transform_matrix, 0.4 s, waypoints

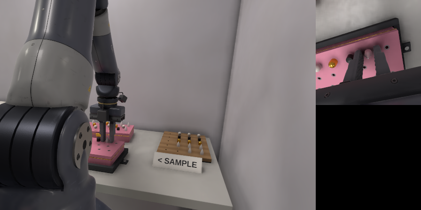R 360 205 922, 1 1 -100, 40 -92 0, 21. Base. Camera -51 -260 1174, 83 52 -19, 54 -84 6
matrix: 0.917 0.399 0.010 0.360 0.399 -0.917 0.008 0.205 0.012 -0.003 -1.000 0.922; gripper: 0.021
base: 0.000 0.000 0.000

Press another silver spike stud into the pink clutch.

matrix: 0.917 0.399 0.010 0.376 0.399 -0.917 0.008 0.190 0.012 -0.004 -1.000 0.958
